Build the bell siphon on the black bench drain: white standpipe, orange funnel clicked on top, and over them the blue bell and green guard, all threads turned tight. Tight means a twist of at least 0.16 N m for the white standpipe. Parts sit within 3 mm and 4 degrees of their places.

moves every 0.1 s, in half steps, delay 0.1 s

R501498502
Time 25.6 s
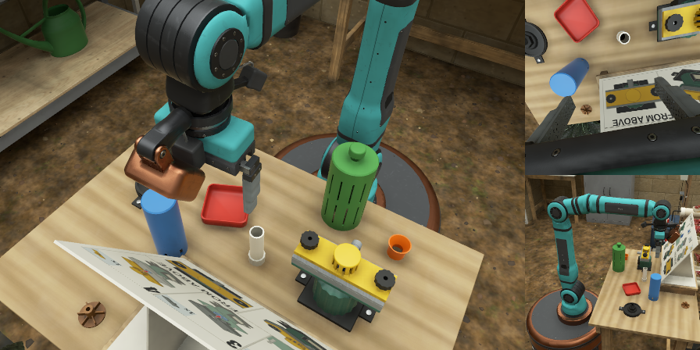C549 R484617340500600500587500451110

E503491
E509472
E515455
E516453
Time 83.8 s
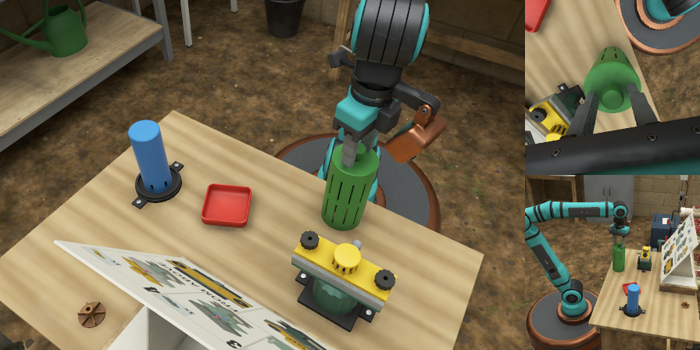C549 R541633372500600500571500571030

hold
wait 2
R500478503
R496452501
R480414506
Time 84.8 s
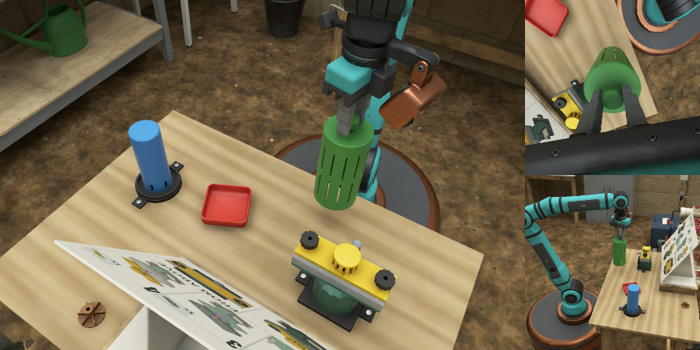C549 R534615374501600500571500571027

R357400530
R346414533
R339426534
R335434535
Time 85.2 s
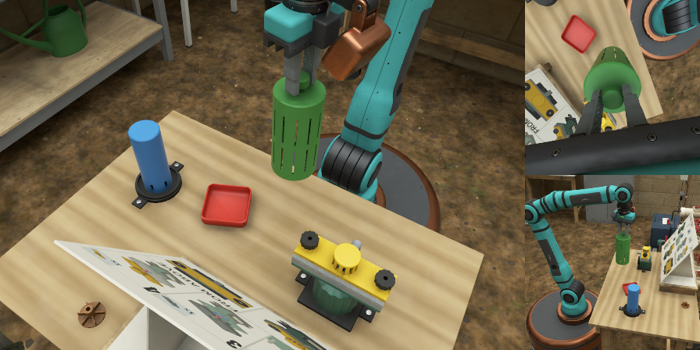C549 R512599378501600499571499571027

R332440535
R330446537
R329452538
R327458540
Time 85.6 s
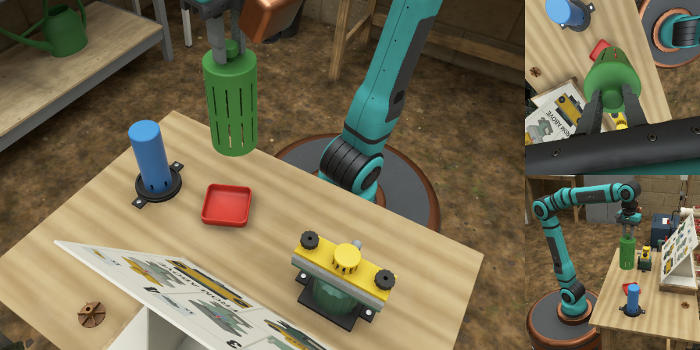C549 R486590383501600499571500571027

R327464540
R336480537
R353498531
R394522524
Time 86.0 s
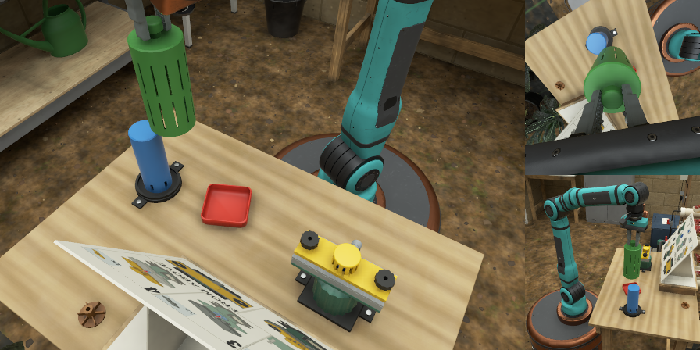C549 R459585388501600500571500571027

R436536516
R472532509
hold
hold
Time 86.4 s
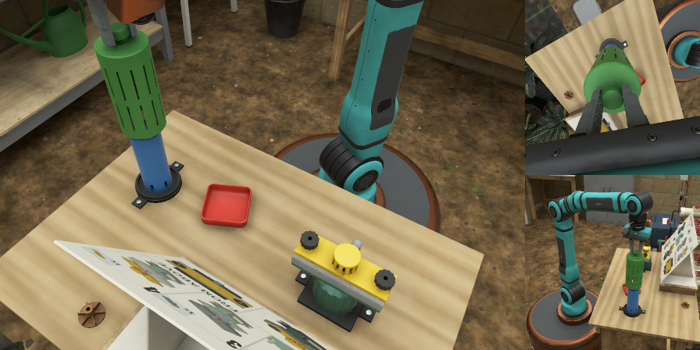C549 R448590390501600500571500571027

hold
hold
hold
R504514501
R503536503
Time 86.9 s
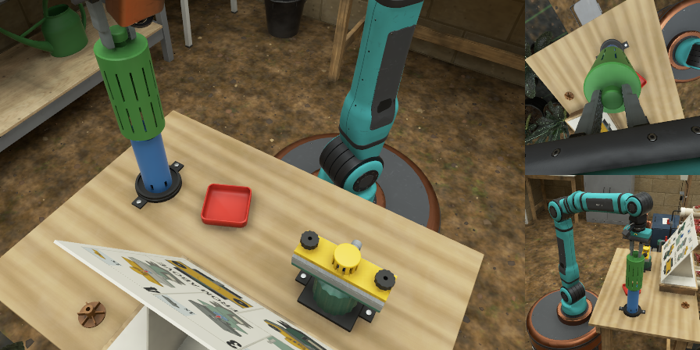C549 R448591390500600500571500571027

R503566503
R501590501
R503608500
R503616500
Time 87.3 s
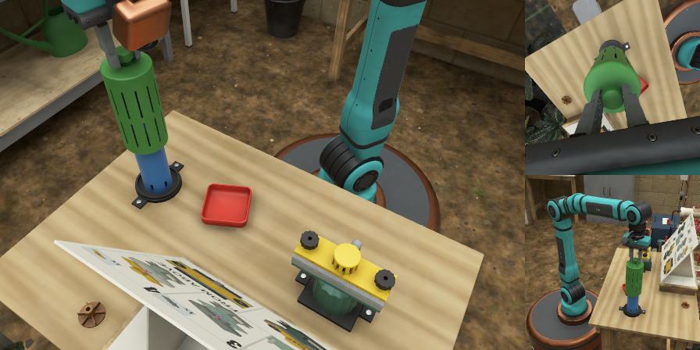C549 R448602391500600500571500571027

R504616501
R504612501
R504594501
R504572501
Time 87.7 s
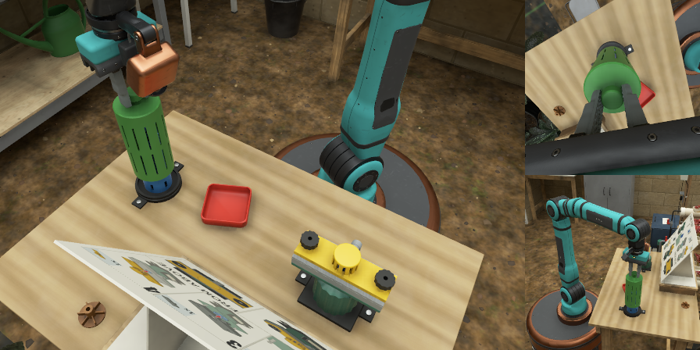C549 R448621391500600500571500571027

R503542500
hold
hold
hold
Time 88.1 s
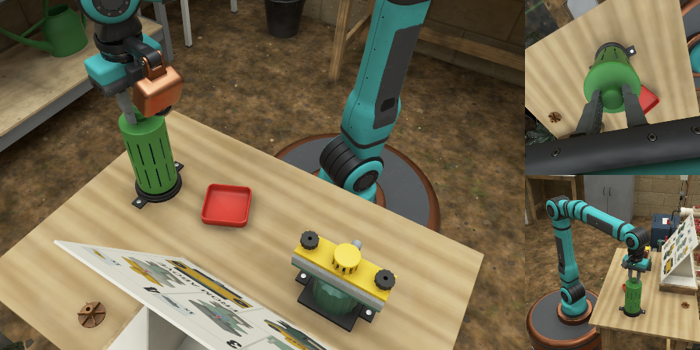C549 R448628390500600500571500571027

hold
R503500503
R503502503
R503508503
R503510500
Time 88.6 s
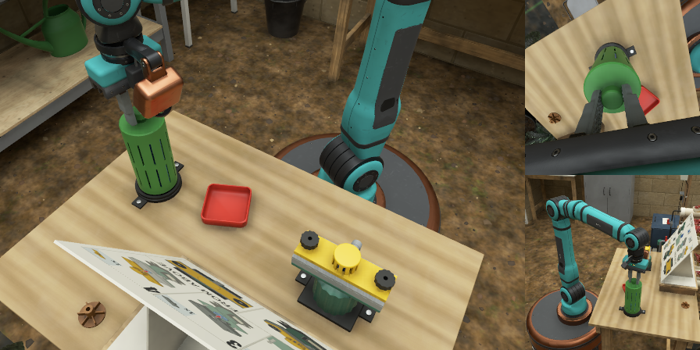C549 R448629391500600500571500571027

R503508500
R503504500
hold
hold
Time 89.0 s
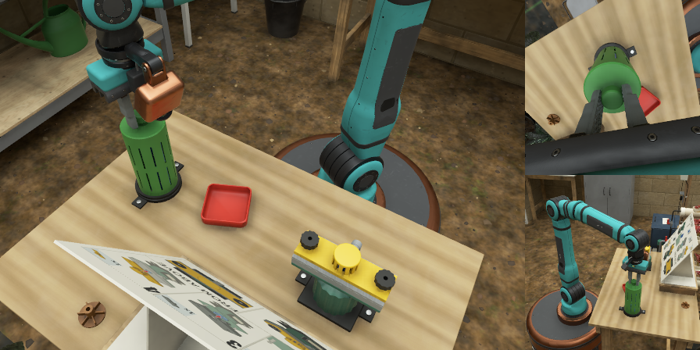C549 R448631391500600500571500571027

hold
R501498501
R501500501500500500525
hold
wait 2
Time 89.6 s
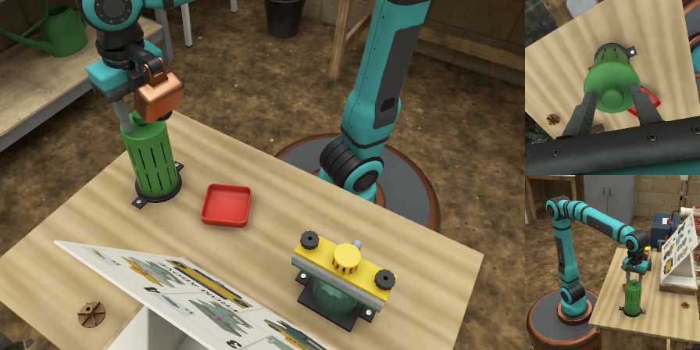C549 R448631391501600500571500571052

R503494500499500501510
R503480500
R504458501500500500520
R506426503
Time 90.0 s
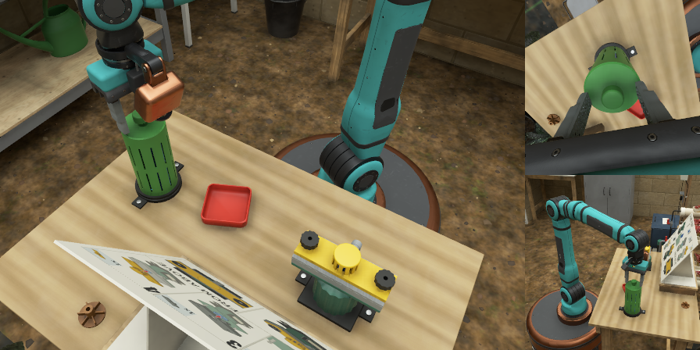C549 R448630390500600500571500571062

R513402507500500500520
R534398517
R555410527500500500508
R564438532
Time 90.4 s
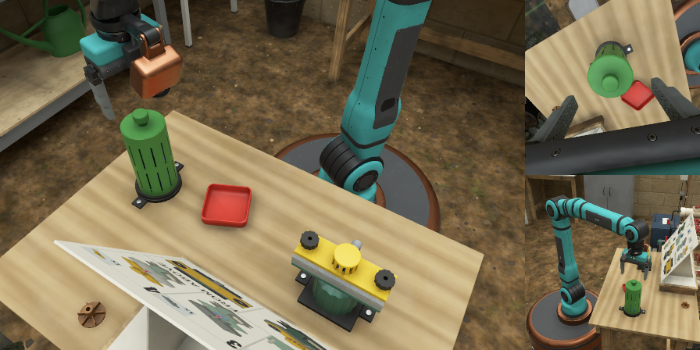C549 R449618391500600500571500571102

R558462530
R540482520
hold
hold
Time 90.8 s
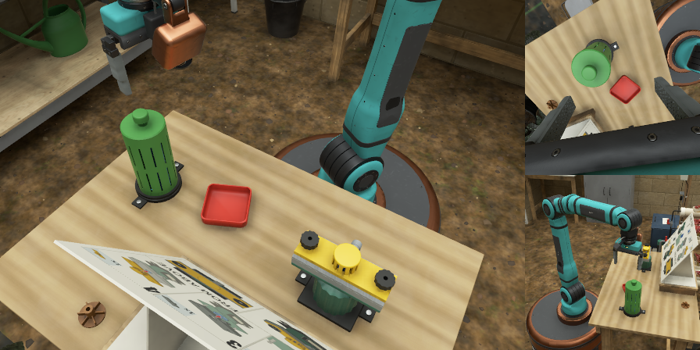C549 R458610396500600500571500571110

hold
hold
hold
hold
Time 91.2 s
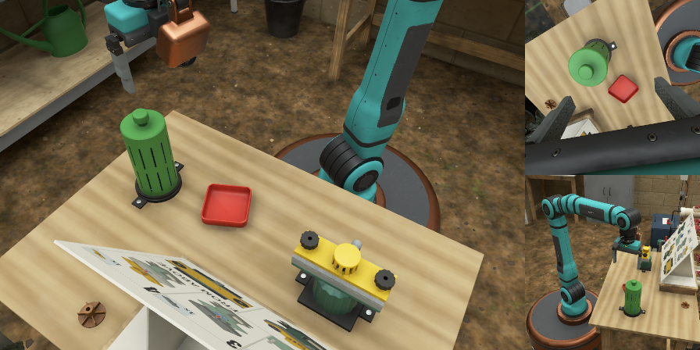C549 R459610396500600500571500571110

hold
hold
hold
hold
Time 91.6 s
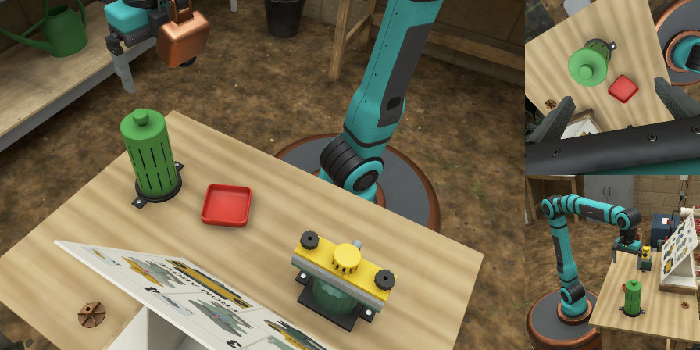C549 R459610396501600500571500571110

done
